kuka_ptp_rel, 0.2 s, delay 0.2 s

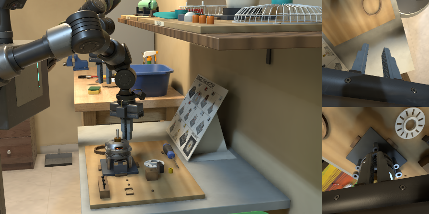R joints 113 -1 -116 97 -61 20 -66, 488 -8 116, -1 1 -100, 96 -27 -1, 8. L joints 136 31 -100 135 -71 37 -91, 360 183 281, 0 0 -100, -95 31 0, 27. Torso joints 683. Base. Camera 822 -1457 558, -14 96 -22, 99 14 -1

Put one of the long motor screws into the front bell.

R: PTP_REL {A1 -0.21, A2 -0.05, A3 -0.11, A4 -0.12, A5 0.05, A6 -0.15, A7 -0.08}
R: GRIP(0.0)
L: PTP_REL {A1 -0.03, A2 0.02, A3 -0.03, A4 -0.05, A5 -0.03, A6 -0.01, A7 -0.08}
